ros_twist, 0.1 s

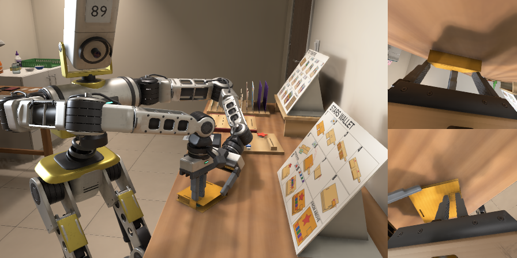R 439 96 36, 0 -3 -100, 8 -100 3, 16. L 419 166 29, 7 -82 -57, 100 8 1, 99. Base. Camera 990 -482 505, -67 67 -32, 71 71 1

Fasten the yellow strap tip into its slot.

right_twist: {linear: {x: 0.001, y: 0.003, z: 0.019}, angular: {x: 0.00, y: 0.00, z: 0.00}}
right_gripper: {position: 0.016}
left_twist: {linear: {x: 0.000, y: 0.001, z: 0.005}, angular: {x: 0.00, y: 0.00, z: 0.00}}
left_gripper: {position: 0.094}
cmd_vel: {linear: {x: 0.000, y: 0.000}, angular: {z: 0.00}}
